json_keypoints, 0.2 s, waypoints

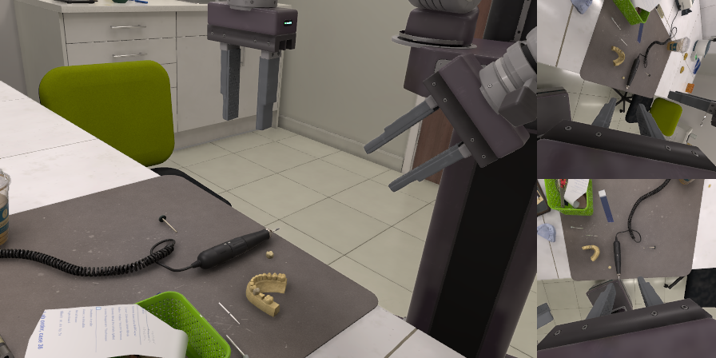R 411 -375 202, -1 0 -100, -17 -98 0, 48. L 419 -171 182, -10 -68 -73, -14 -71 69, 44. Camera 966 -86 393, -83 -37 -42, -44 90 7
{"right": {"points": [412.1, -375.2, 321.8, 416.8, -341.2, 201.8, 405.1, -408.2, 201.7]}, "left": {"points": [430.0, -89.0, 269.4, 413.9, -193.4, 204.0, 423.1, -147.7, 160.1]}}

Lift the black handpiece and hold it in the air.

{"right": {"points": [448.0, -368.3, 218.7, 458.7, -335.6, 98.8, 437.3, -400.2, 98.6]}, "left": {"points": [432.6, -134.0, 159.9, 433.3, -258.0, 167.3, 452.0, -244.9, 107.5]}}
